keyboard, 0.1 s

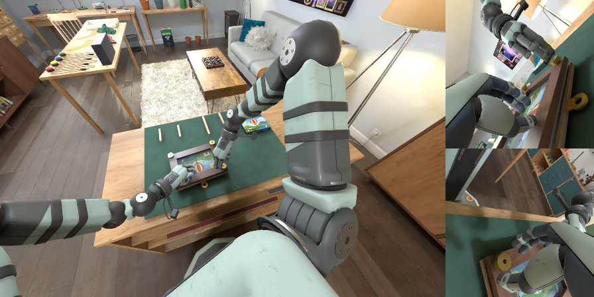R 4 520 328, 0 100 0, -58 1 -81, 40, tips 13 13 105, 20 66 105, 5 66 105, -9 34 55. L -126 538 283, 31 82 48, -46 57 -69, 12, tips 13 -27 104, 20 -52 105, 5 -52 105, -8 -34 56. Base. Head -34 52. Camera 600, 0 79 61, 100 0 0

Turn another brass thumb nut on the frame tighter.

R> a3 r8 w6 e4 z2 L> z14
